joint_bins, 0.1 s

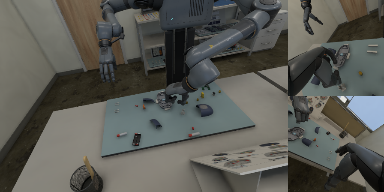R joints -62 65 32 144 49 -45 28, 350 -414 904, 0 0 -100, 100 0 0, 96, tips 17 -13 122, 29 106 123, 6 107 125, -18 107 121. L joints 69 20 -75 70 111 -62 -69, 508 -113 807, -4 -3 -100, 49 87 -5, 11, tips 17 -27 108, 26 -65 109, 6 -44 75, -13 -40 67. Torso joints 639. Base. Camera 992 -180 1259, -77 -11 -63, -3 99 -14

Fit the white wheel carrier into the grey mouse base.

128 128 128 128 128 128 128 255 128 128 128 128 128 128 128 128 128 128 128 128 127 136 125 135 123 142 147 29 128 128 128 128 128 128 128 128 128 128 128 128 128 128 128 128
